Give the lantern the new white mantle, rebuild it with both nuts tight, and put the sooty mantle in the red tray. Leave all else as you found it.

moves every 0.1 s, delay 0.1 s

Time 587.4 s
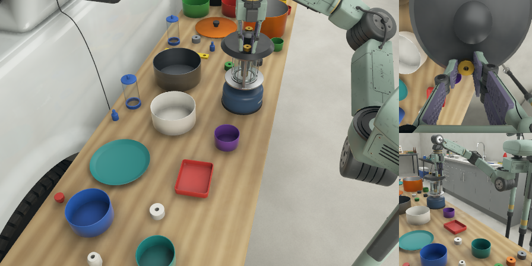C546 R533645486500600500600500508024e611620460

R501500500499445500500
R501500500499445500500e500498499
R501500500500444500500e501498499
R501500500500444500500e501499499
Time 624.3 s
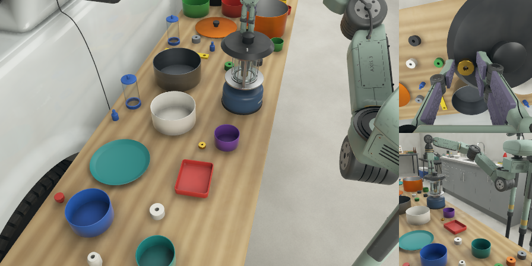C546 R537645516500600500459500409031e600607455

R499500501500444500500
R500500500500440500500
R500500500500440500500
R500500500500440500497
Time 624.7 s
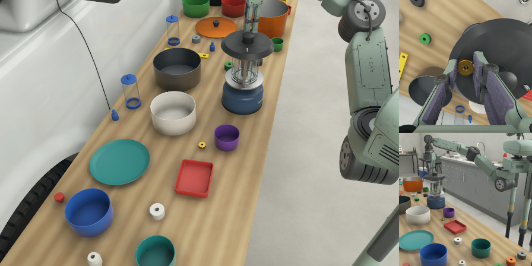C546 R537645516500600500535500406024e600610456

R500500500500441500500
R500500500500441500500
R500500500500440500500
R500500500500441500500
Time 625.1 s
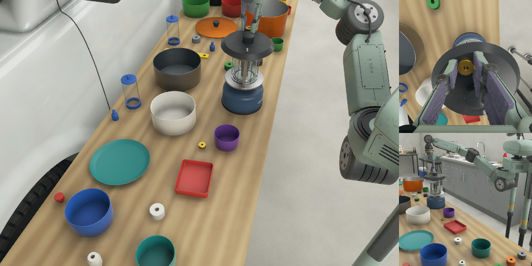C546 R537645516500600500593500463024e600613458

R500500500500441500500
R500500500500439500500
R500500500500441500500
R500500500500442500500
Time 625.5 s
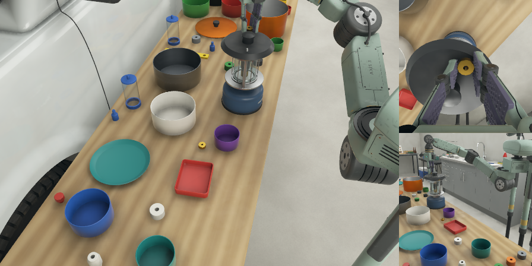C546 R537645515500600500589500545024e600616460

R500500500500442500500
R500500500500441500500
R500500500500441500500
R500500500500440500500
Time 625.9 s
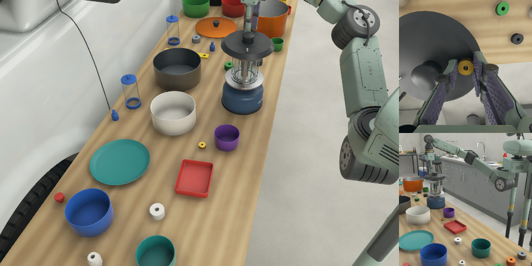C546 R537645515500600500538500593024e600619461

R500500500500440500500
R500500500500440500500
R500500500500441500500
R500500500500440500500
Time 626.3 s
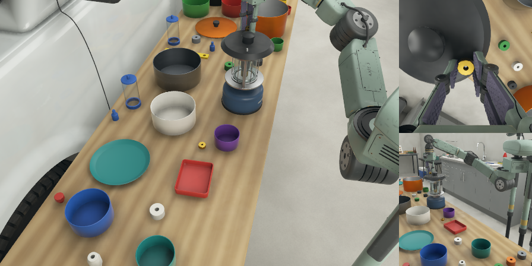C546 R537645516500600500456500590024e600620462

R500500500500440500500
R500500500500440500500
R500500500500441500500
R500500500500441500500
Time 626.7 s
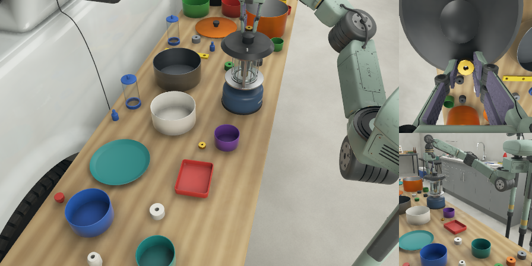C546 R537645516500600500401500517024e599622462

R500500500500440500500
R500500500500448500510
R500500500499487500500
R500500500499530500500
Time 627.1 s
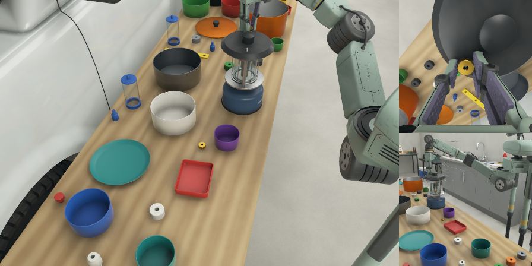C546 R537645516500600500416500446024e599623463

R500500500500554500500
R500500499500558500500
R500500499500559500500
R500500500500559500500
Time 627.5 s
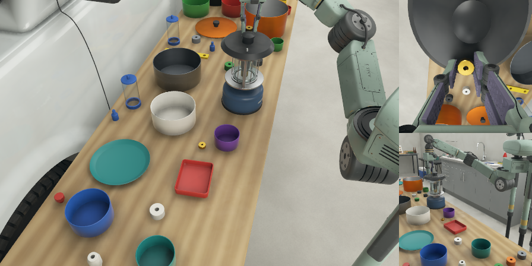C546 R537645516500600500401500515029e599622462

R500499500500559500500
R500500500500560500500
R500500500500560500500
R500500500500559500500
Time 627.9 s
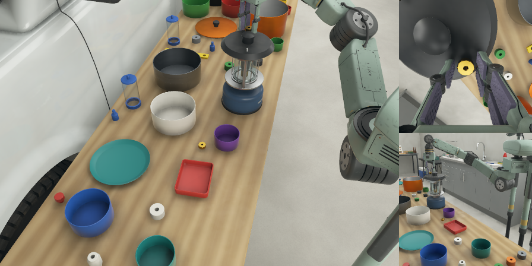C546 R537645516500600500437500578034e600621462

R500500500500559500500
R499500500500559500500
R499500500500559500500
R499500500500560500500
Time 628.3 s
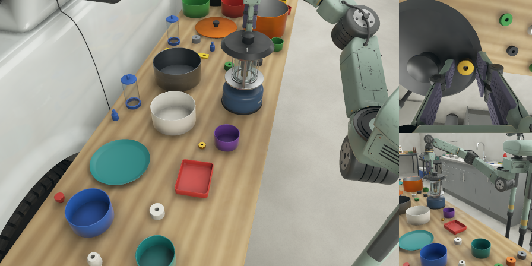C546 R537645516500600500525500597034e600618461

R500500500500559500500
R500500500500560500500
R500500500500559501500
R500499500500559500500
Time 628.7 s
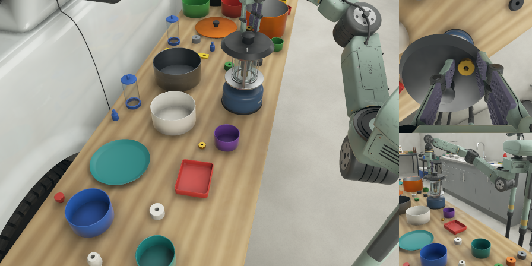C546 R537645516500600500589500546034e600616460

R500499500500559500500
R500500501500559500500e499490494
R501500501500559500500
R501500500500560500500
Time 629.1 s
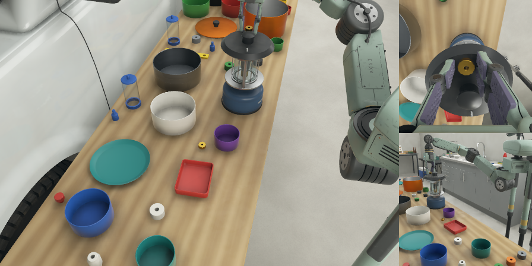C546 R537645516500600500594500465034e600613458

R500500500500559500500
R500500500500560500500e500500500
R500500500500558500500
R500500500500559500500
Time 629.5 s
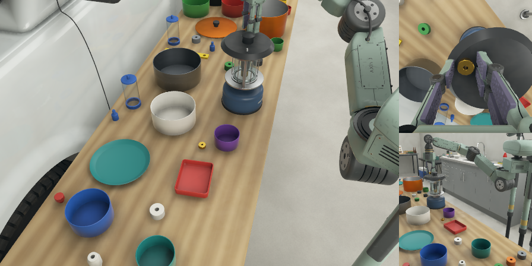C546 R537645516500600500537500407034e600610456

R500500500500560500500
R500499500500555500500
R500500500500535500500
R500500500500515500500
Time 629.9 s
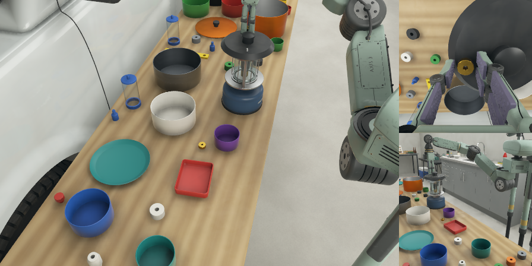C546 R537645516500600500467500406034e599608455

R500500500
hold
R500500500500496500488
R500500500500477500500
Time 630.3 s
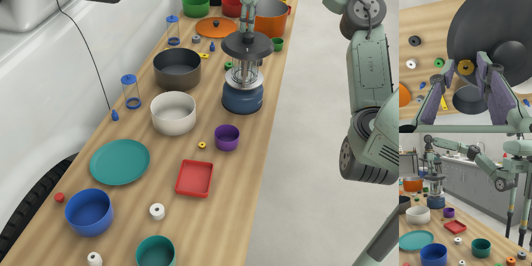C546 R537645516500600500455500411034e599608455

R501500500500455500500
R501500500500444500500
R500500500500440500500
R500500500500440500500
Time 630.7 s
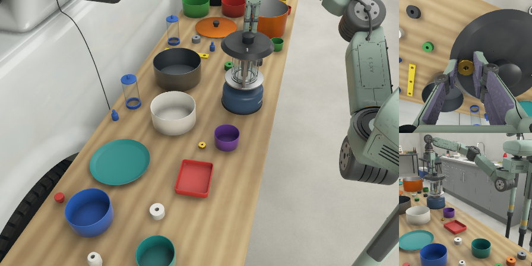C546 R537645516500600500504500400024e600610456

R500500500500442500497
R500500500500440500500
R500500500500440500500
R501500499500440500500
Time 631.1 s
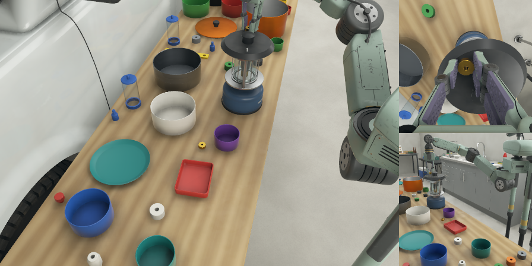C546 R537645516500600500583500444024e600613458

R501500500500440500500
R501500500500441500500
R501500500500440500500
R501500500500441500500
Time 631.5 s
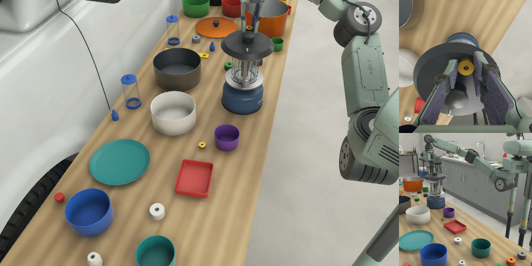C546 R537645516500600500599500515024e600616459

R501500500500440500500
R501500500500440500500
R501500500500441500500
R501500500500441500500
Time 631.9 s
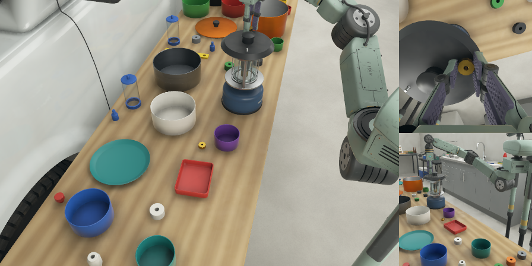C546 R537644515500600500547500588024e600618460

R501500500500440500500
R501500500500440500500
R501500500500441500500
R501500500500441500500
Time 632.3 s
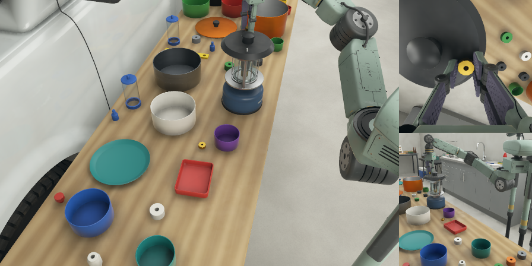C546 R537644515500600500476500597024e600620461

R501500500500442500500
R501500501500441500500
R501500501500441500500
R501500500500441500500
